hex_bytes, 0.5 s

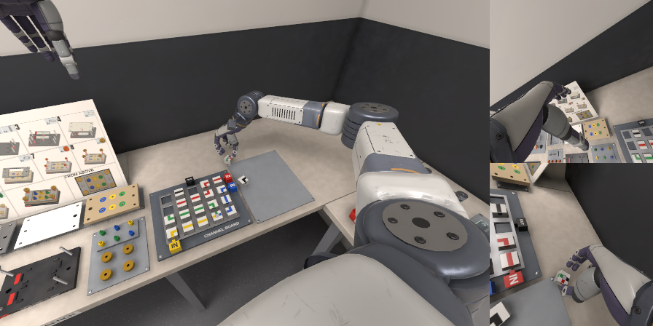R -65 520 567, 7 99 -15, -89 13 43, 38, tips 15 20 124, 24 73 126, 6 73 126, -10 40 66, -21 39 60. L -325 135 394, 0 100 0, 61 0 -79, 96, tips 15 12 123, 21 -106 124, 4 -106 125, -13 -107 122, -28 -104 102. Base. Camera 1430, 0 71 70, 100 0 0

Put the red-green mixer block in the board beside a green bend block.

80D7FB8CB800800800C4A7F58537FE8007947FE8007937FE7F37FF8067FC80E806800800800800800800000800800800800800800800800800800800800800800800800800800
